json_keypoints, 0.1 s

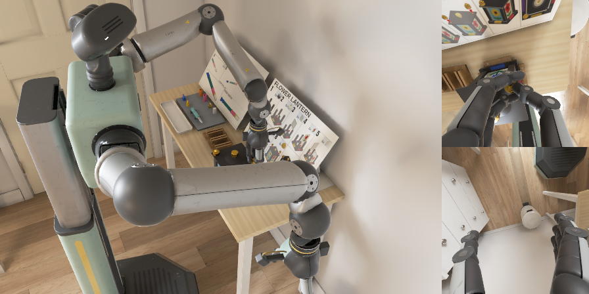R 413 -531 354, 0 0 -100, 0 100 0, 126, tips 0 -75 145, 23 74 147, 0 74 147, -23 74 147. L 522 73 153, 0 0 -100, -10 -100 0, 10, tips 0 3 140, 23 6 141, 0 -24 148, -23 1 143. Base. Camera 135 -968 1209, 18 72 -67, 97 -24 0
{"right": {"points": [412.9, -531.8, 473.7, 412.6, -604.5, 353.5, 412.7, -458.4, 353.9], "thumb": [0.0, -75.3, 145.1], "index": [23.0, 73.6, 146.7], "middle": [0.0, 73.6, 146.7], "ring": [-23.0, 73.6, 146.7]}, "left": {"points": [521.2, 72.6, 273.1, 520.2, 58.0, 153.1, 523.1, 87.4, 153.2], "thumb": [0.0, 3.5, 139.7], "index": [23.0, 6.0, 140.6], "middle": [0.0, -23.7, 147.7], "ring": [-23.0, 1.1, 142.7]}, "base": [0.0, 0.0, 0.000]}

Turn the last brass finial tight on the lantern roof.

{"right": {"points": [413.0, -531.1, 473.9, 412.8, -604.0, 353.8, 412.9, -457.9, 354.0]}, "left": {"points": [520.3, 75.5, 270.4, 518.9, 68.1, 150.3, 523.0, 87.6, 150.6], "thumb": [0.0, -10.1, 131.9], "index": [23.0, 6.1, 140.6], "middle": [0.0, -4.1, 141.5], "ring": [-23.0, 3.2, 141.1]}, "base": [0.0, -0.1, 0.000]}
